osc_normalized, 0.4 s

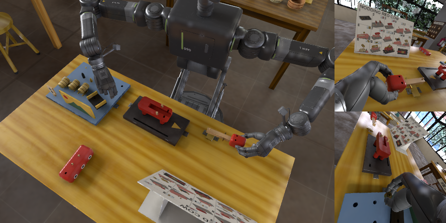R 405 -288 47, 0 -1 -100, 61 79 0, 11, tips 15 32 124, 23 57 125, 5 58 125, -9 41 58, -21 40 53. L 416 321 51, -1 -79 -62, -100 1 1, 38, tips 15 -17 124, 24 -70 125, 6 -71 125, -9 -41 57, -21 -41 52. Base. Camera 916 205 900, -51 -21 -83, -40 91 1

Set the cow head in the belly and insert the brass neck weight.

[-0.005, 0.431, 0.317, 0.001, 0.001, 0.317, 1.00, 0.000, 0.000, 0.000, 0.000, 0.000, 0.000, 0.000, 0.000, 0.000, -0.006, 0.005, -0.008, -0.002, 0.006, -0.010, 0.029, -0.306, 0.391, 0.000, 0.030, -0.061, 0.52, 0.000, 0.000, 0.000, 0.000, 0.000, 0.000, 0.000, 0.000, 0.000, -0.001, -0.007, -0.006, -0.003, -0.008, -0.008, 0.000, 0.000, 0.000]
